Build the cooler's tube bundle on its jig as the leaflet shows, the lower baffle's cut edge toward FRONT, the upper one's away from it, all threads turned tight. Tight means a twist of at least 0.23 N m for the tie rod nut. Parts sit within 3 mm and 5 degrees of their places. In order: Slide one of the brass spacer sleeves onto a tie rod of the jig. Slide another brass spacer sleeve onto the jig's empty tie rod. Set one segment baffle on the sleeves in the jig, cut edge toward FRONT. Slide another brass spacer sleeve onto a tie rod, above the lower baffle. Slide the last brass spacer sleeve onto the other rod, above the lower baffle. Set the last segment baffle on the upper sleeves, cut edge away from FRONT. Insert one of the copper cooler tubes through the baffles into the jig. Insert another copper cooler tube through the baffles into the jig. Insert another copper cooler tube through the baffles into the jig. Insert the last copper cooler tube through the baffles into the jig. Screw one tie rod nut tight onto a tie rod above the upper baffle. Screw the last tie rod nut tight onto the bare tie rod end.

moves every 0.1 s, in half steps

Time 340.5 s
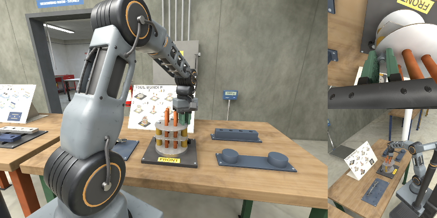C517 R520562398500600501402500478016e475478334

R499500502500612500500
R499500502500612500500
R500500500500612500500
R500500500500614500500
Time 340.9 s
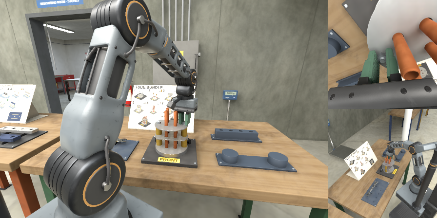C517 R520562398500600501417500556016e475478334

R502500501500614500500
R502500501500614500500
R502500501500612500500
R502500501500612500500
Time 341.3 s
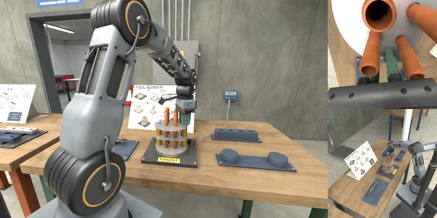C517 R520562398500600501486499599016e475478334

R502500501500614500500
R502500501498614499500
R500500500498614499500
R500500500500612500500
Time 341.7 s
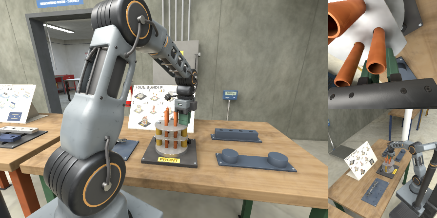C517 R520562398500600501563499577016e475478334

R500502500499614497500
R500502500500612500500
R500502500500594500500
R500502500499572497500
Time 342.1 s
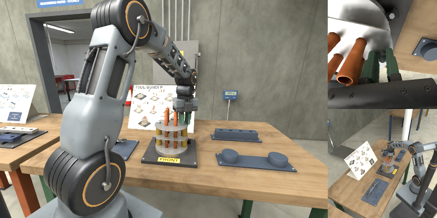C517 R520562398500600501599500517016e475478334

R500502500498542499500
R500502500500518500500
hold
hold
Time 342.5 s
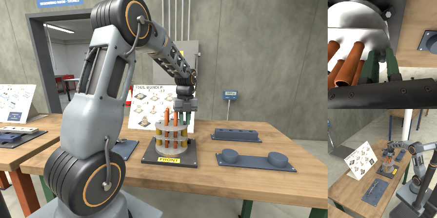C517 R520562398501600501600499506017e475478334

hold
R500502500500502500510
R500502500500502500507
hold
